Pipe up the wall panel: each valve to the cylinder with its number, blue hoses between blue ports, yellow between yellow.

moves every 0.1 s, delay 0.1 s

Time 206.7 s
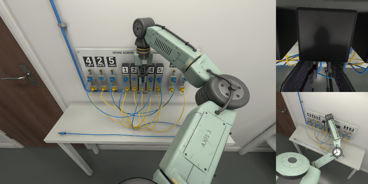C538 R506576374500600502600500503012e557549307 E500538

hold
R501501512
R501501504503501501500
R500501497502502501500
R500500496501502501500
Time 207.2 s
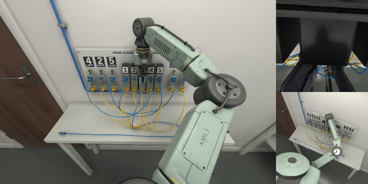C538 R506576375501600502600499504012e557549308 E500538

hold
R500500497
hold
R500500497499500500511
hold
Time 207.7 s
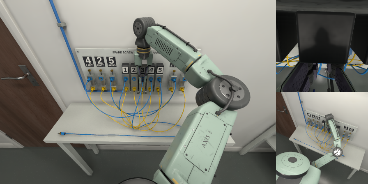C538 R506576374500600504600500502012e558549306 E500538

hold
hold
R501498499
R505489492500502500500
R511480484500505500500e508488485
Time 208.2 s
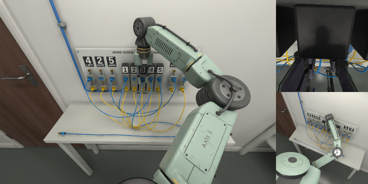C538 R506575373500600503600500502023e558549306 E500538

R525480474500511501500e518488473
R538488468500517501500e528495464
R549500467500521501500e534503457
R552509468500524502500e534508454
R553516469500526502500e531506448
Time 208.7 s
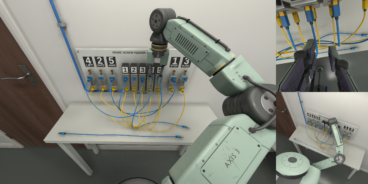C538 R523570359499600504597502476023e569546292 E500538

R553521470499528502484e526499442
R552526472500530502500e522501443
R550530474500530502500e519510449
R548535478501530501500e516517455
R547539481501530501500e513518458
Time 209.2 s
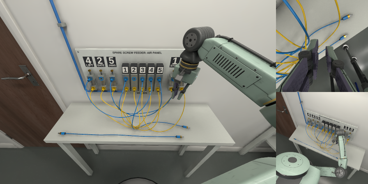C538 R550582345497600505572506431009e582549264 E500538

R543541485501529501500
R541545488501528501500
R537549492502527500500
R535553495502526500500e506522478
R528554499501523500500e504519488
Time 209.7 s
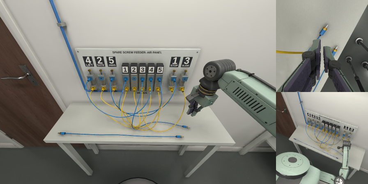C538 R571605338499600509529509405005e588561246 E500538

R521556502501521500500
R504547508501515499500
R488536513501509499529
R478518515501504499500
R477506512
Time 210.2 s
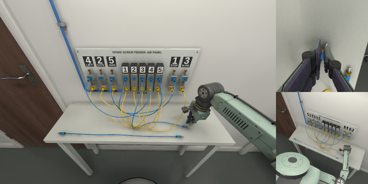C538 R575629341502599510502510401007e590571245 E500538

R485500507e499496511
hold
hold
R500500500
hold
hold
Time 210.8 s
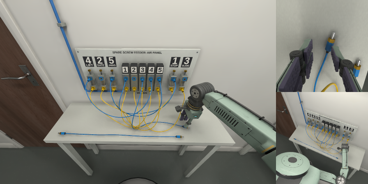C538 R569630344503599510501510401034e590571250 E500538

R498499496500508500506
R496499493500515500500
R496499492500518500500
R496500493500517500500
R498500496500511500500
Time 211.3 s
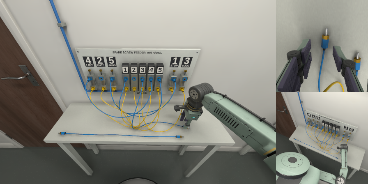C538 R568629342504599510482511402040e590570248 E500538

R499500498
hold
hold
R500507502500499500479e500500502
R500513503
R500513506
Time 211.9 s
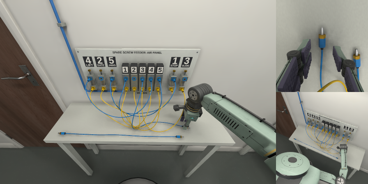C538 R568630341505599510475511404038e590570248 E500538

R501506509
R502502507
R502501504
R501501502
hold
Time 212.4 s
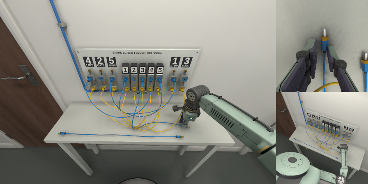C538 R568634344505599510476510404019e590571251 E500538

R500502500
R499502499
R499504499
R500505500
R500506500
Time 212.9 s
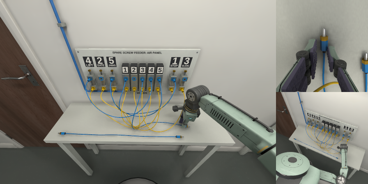C538 R568634344505599510476511404019e590572251 E500538

R500505500
R500504501500500500481
hold
hold
hold
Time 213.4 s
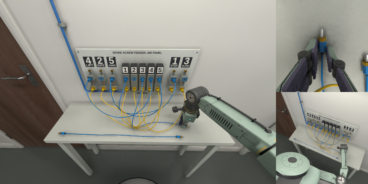C538 R568635344505599509476510403014e590572251 E500538

R500502500
hold
hold
hold
hold
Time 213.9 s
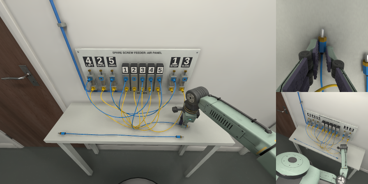C538 R568636344505599510476511404012e590573251 E500538

hold
R503490498
R507476494499498501500e499487491
R515463488499493501500e498482484
R521456484499486500500e497481481
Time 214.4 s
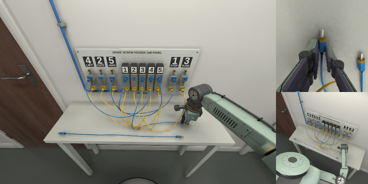C538 R570629342504599509478510403012e590570249 E500538

R518454488499477500500
R509454495498470500500
R502458502497467500500
R498459505497466499500e497486513
R496462507498465499500e497487515
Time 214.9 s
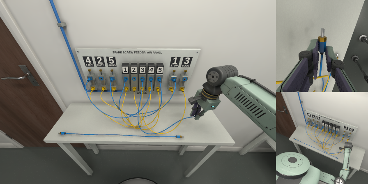C538 R576606338500600508524508403012e588563245 E500538

R495464508499466499500e496487517
R494466511498466499500e496490521
R494467513498466499500e495490524
R493468516499466499500e493486526
R492470519499467498500e488475523
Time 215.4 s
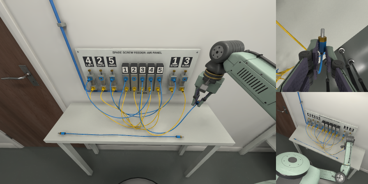C538 R573588344498600505575504434012e586557255 E500538

R491470524499466498500e486475528
R491472528500467498500e486484533
R491477533500468498500e486492539
R492485535500473498500e485495538
R494494532500480499500
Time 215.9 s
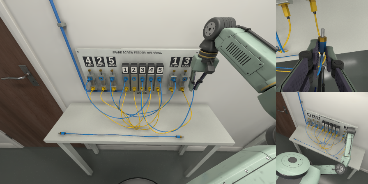C538 R568574358499600502599501487012e580548271 E500538

R498501526501488499500
R500504515501495499500
R500502506
hold
hold
